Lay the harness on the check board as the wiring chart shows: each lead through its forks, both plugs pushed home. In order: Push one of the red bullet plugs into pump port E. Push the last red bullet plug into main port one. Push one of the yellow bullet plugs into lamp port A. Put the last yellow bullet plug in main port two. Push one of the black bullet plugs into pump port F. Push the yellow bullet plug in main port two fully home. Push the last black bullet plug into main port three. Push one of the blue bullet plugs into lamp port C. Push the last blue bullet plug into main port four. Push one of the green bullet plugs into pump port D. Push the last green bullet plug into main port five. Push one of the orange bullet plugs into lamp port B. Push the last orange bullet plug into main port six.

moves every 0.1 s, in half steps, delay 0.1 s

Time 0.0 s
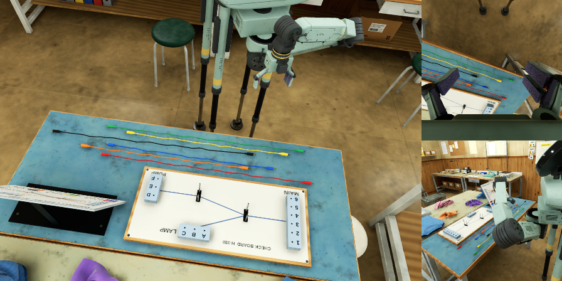C556 R569708459500600500597500525120e643675502

hold
B501498496
B502491485
B504482471
B506473456
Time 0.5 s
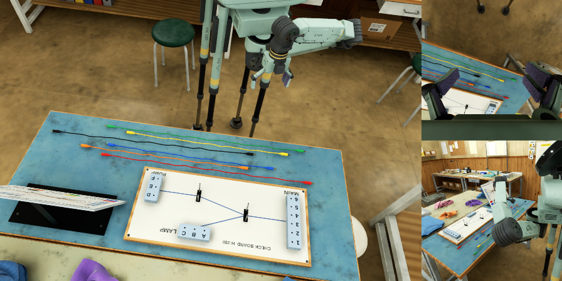C556 R562708457500600500598500521120e638675497

B508467446
B509464439
B509462436
B508462437
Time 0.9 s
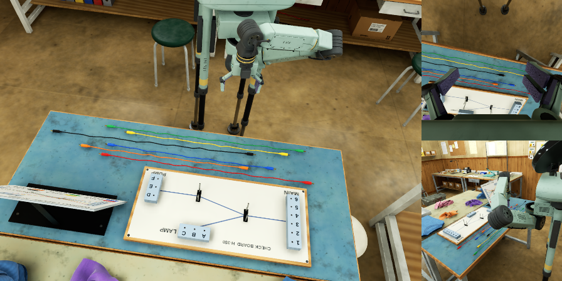C556 R528708449500600500600500504120e610675476

B507465443
B507471451
B506478461
B504486476
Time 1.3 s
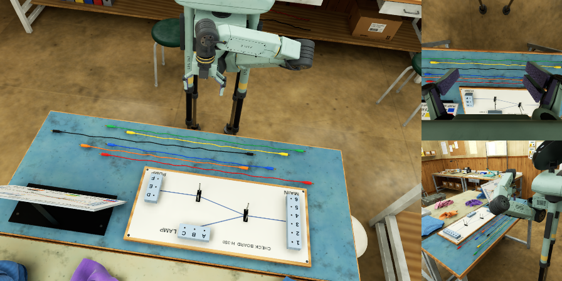C556 R501708448500600500600500490120e588675464

hold
hold
hold
hold
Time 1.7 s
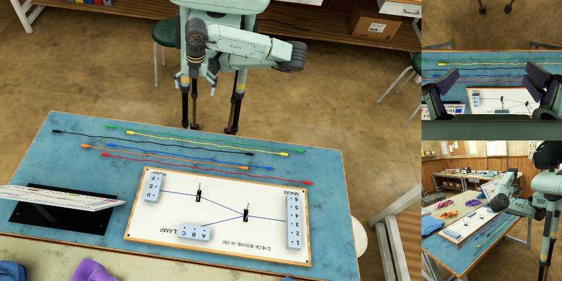C556 R496708448500600500599500488120e581675461

hold
hold
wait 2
R498498501
R495496504501500502500
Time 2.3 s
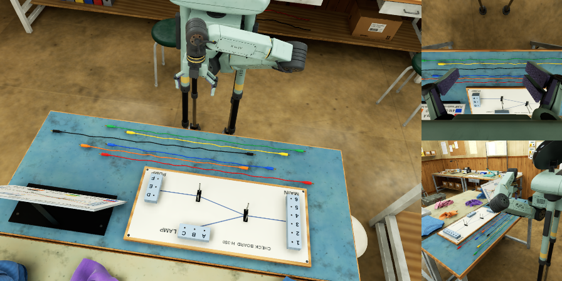C556 R496708448500600500599500488120e581675461

R491494505501498504500e496506488
R486492509502496506500e494512479
R482488512502496506500e493512475
R480482516503496507500e489514470
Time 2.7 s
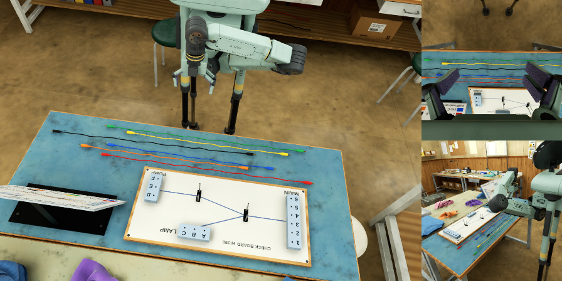C556 R493706450496600501599504490120e580676457

R478480520505496509500e488516466
R475478523507494512500e484520461
R471474528510494512500e479522455
R472470533513494513500e473526450
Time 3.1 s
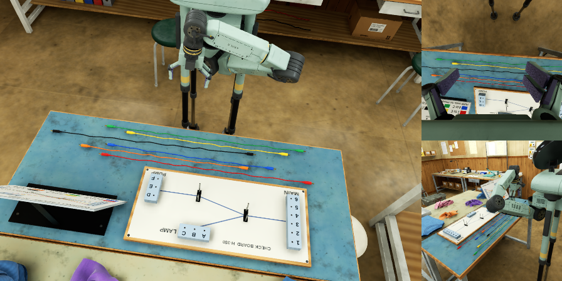C556 R489702454490599504599511494120e577679452

R475466536513492513500e467528447
R477464539516492513500e462532443
R481462544520494512500e457534440
R487460547523494512500e451538439
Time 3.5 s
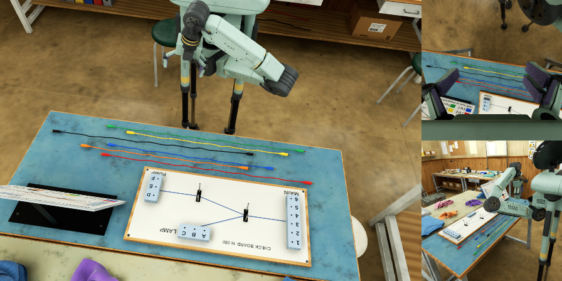C556 R483694462480597514598520501120e571684441

R492458548526494510500e442540439
R499456547529494507500e431542437
R507456546532496505500e425544440
R514456543534498501500e419546442
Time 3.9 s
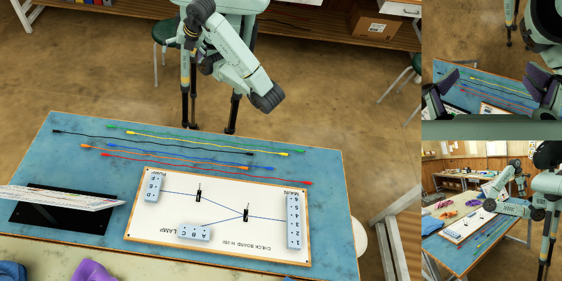C556 R482685472473591530596526509120e559692428

R523456538536500497500e408550443
R530458530538502493500e403552450
R536462522538504490500e399554458
R544462513539506484500e387558463
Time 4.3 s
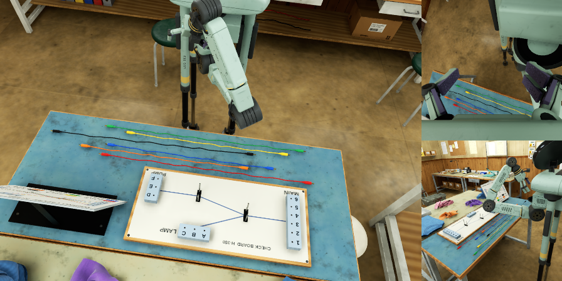C556 R489675480475580555597519516120e536705415

R547468501536508478500e382554472
R546474491535512474500e380556482
R549478481533516474500e376552493
R551482471527522476500e370548502
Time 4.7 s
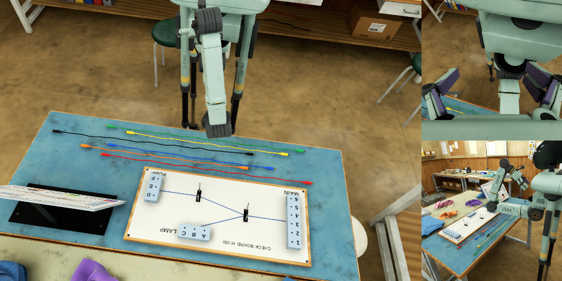C556 R498670479490567573599501513120e518714411

R555486466519530482500e375536511
R563488464515540493500e380516520
R575492460511550507500e381504527
R582500452508558522500e380486536
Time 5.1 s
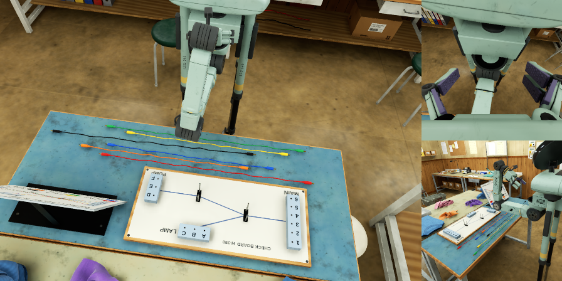C556 R512667471516556581599493485120e486721415

R589510438505564529500e385470542
R589522423503568529500e391456550
R576536403499568524500e393460558
R555550381494566518500e395462567
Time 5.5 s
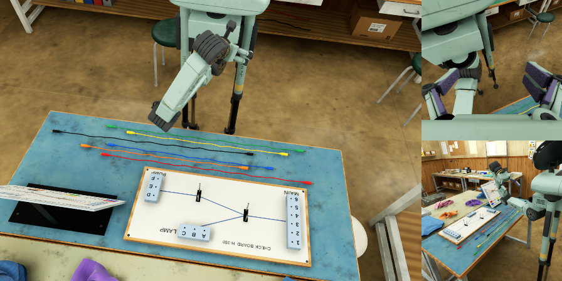C556 R530671455540560570581513443120e464714424

R528562364489564512500e404464572
R499576349482560509500e411470577
R467584344478556510500e419470581
R433590351476552515500e424468587
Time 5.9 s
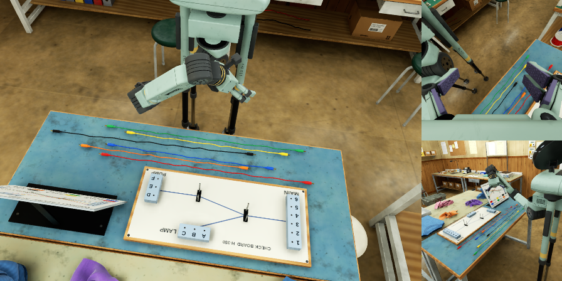C556 R531686424558569543550511414120e446707439

R404596362475548520500e432470588
R376598379476542525500e441474589
R354598397477538529500e450474587
R338596420481534531500e457474586
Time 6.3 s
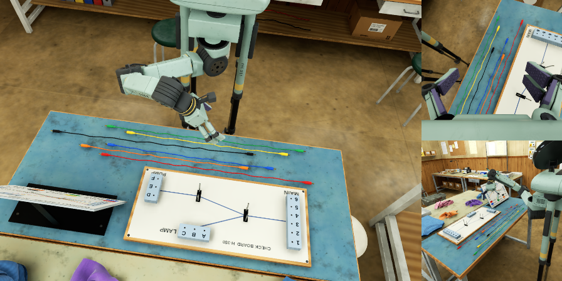C556 R510705401556581517524503403120e436704453

R323594440484532534500e462474587
R315588462488528536500e468478585
R319578487492522535500e476480576
R323570504495518535500e481480572
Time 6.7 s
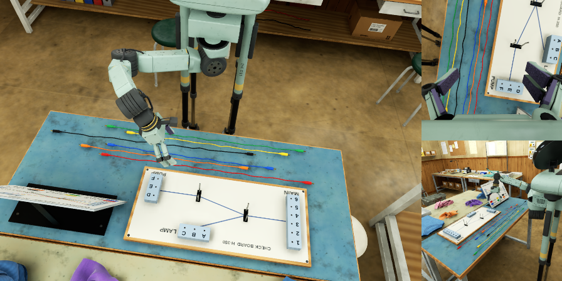C556 R468726390535594498502497400120e426699474

R333562520498516532500e486482568
R343554532501514530500e490480564
R356546542501512527500e493484558
R374538545503508526500e495488551
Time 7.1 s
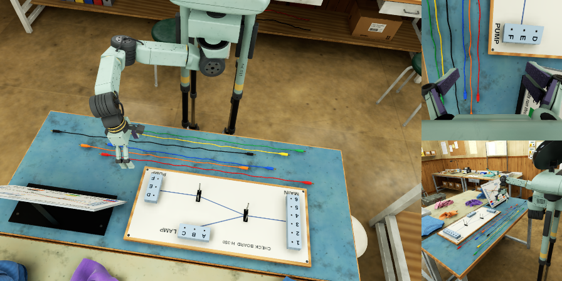C556 R434739396515599495492496400120e424696487

R391532547505506522500e497488541
R407526544505506519500e499488537
R423520539505504516500e500490528
R444514533504502512500
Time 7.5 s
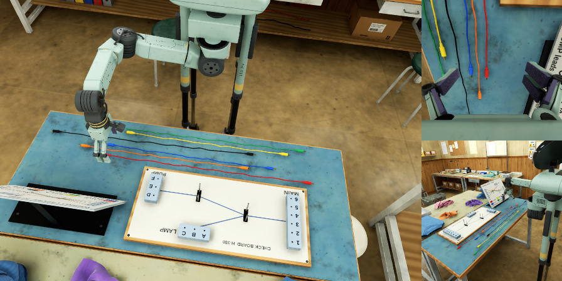C556 R416744404503600498489499401120e423695494

R462508523503502507500
R477504513502502506500
R491502505
hold
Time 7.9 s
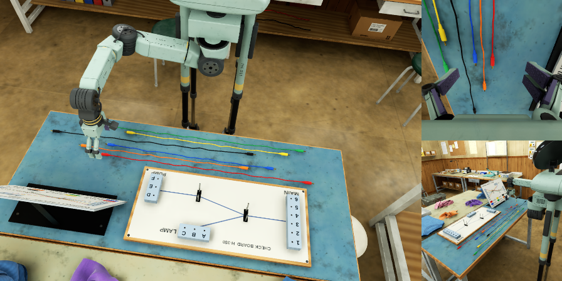C556 R408746409498600500488500401120e423694497

hold
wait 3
R502498499
hold
hold
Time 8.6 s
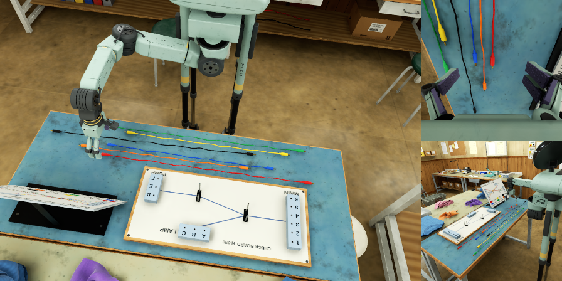C556 R409746409498600500488500401120e423694497

hold
R500510500500500500460
R503518500500500503460
R504524499501500504460
R503522497501500504460
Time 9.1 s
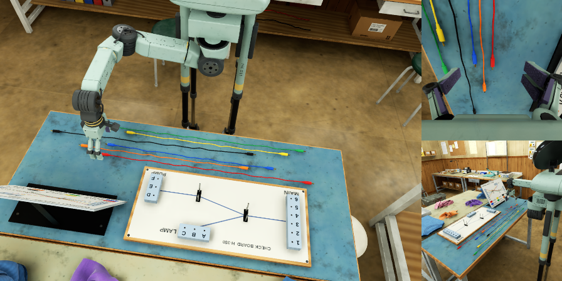C556 R409748409497600500488500401113e423694498

R503522497501500504460
R502522499501500504460
R502522499499500506460
R502522499498500504460
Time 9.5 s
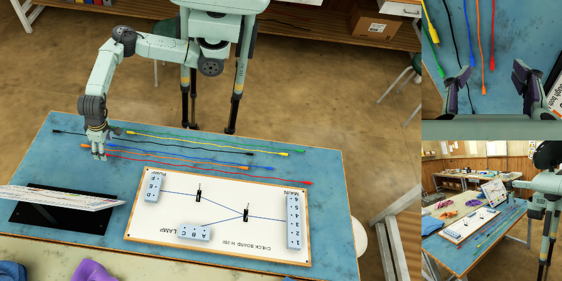C556 R410753408494600501488500401078e423696497

R502522499500500503460
R502522499501500504460
R503522497501500504464
R502522499
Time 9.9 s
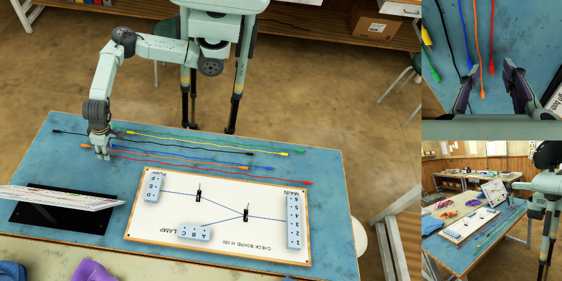C556 R410758408490600501488500401037e423697497

R500522500
R501522502
R501522502
R500520500
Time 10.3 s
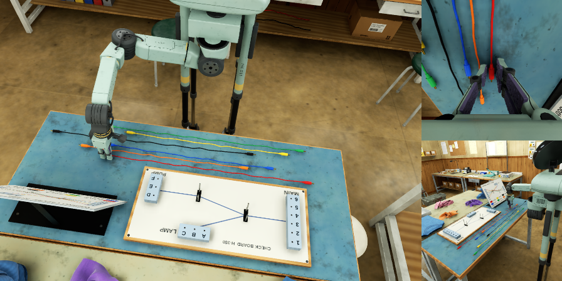C556 R410762408490599501488500401019e422699497

hold
hold
hold
R498506501
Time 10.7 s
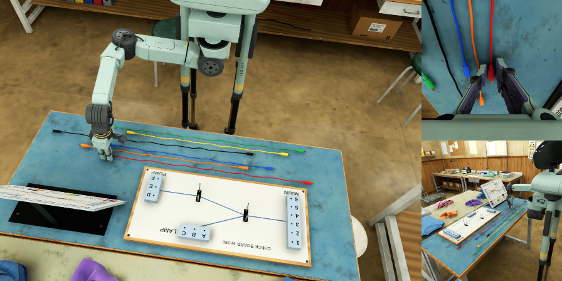C556 R410763408490600500488499401018e422700497

R498500501503500500481
hold
R500500500
hold
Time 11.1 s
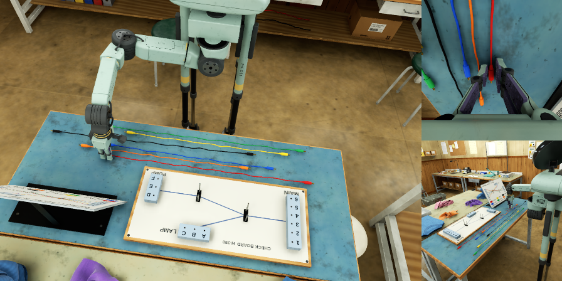C556 R410763408490600501488500401013e422700497

hold
hold
hold
hold
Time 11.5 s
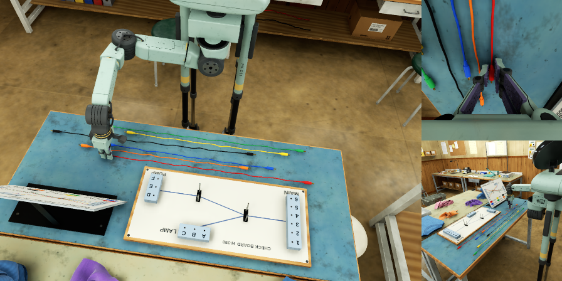C556 R410763408490600501488500401011e422700497

hold
hold
R497486497498486501500
R497470497494472502500
